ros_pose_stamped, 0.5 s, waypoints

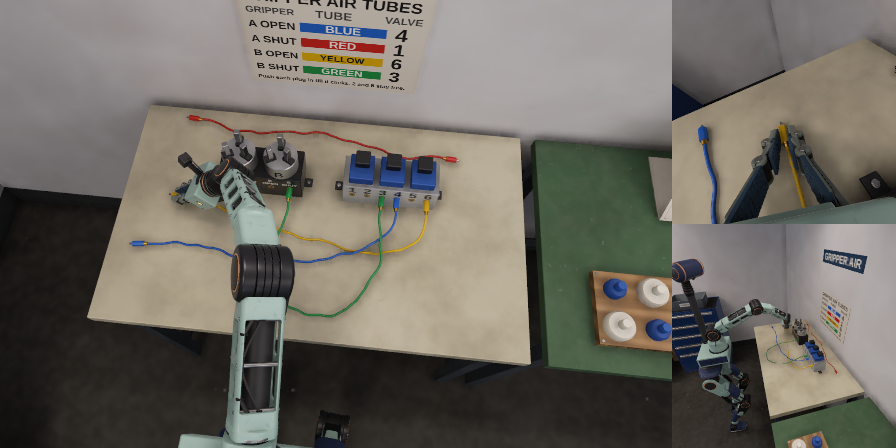R 659 321 23, 13 67 -74, 98 -19 0, 14. Base. Camera 141 -130 1186, 38 3 -92, 11 -99 1
pose: {position: {x: 0.6585, y: 0.3213, z: 0.0232}, orientation: {x: -0.718, y: -0.594, z: -0.281, w: 0.231}}
gripper: {position: 0.0136}
base: {forward: 0.0000, left: 0.0000, turn_left: 0.000}

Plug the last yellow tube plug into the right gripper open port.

pose: {position: {x: 0.6500, y: 0.3051, z: 0.0925}, orientation: {x: -0.762, y: -0.536, z: -0.299, w: 0.206}}
gripper: {position: 0.0000}
base: {forward: -0.0001, left: 0.0000, turn_left: 0.000}
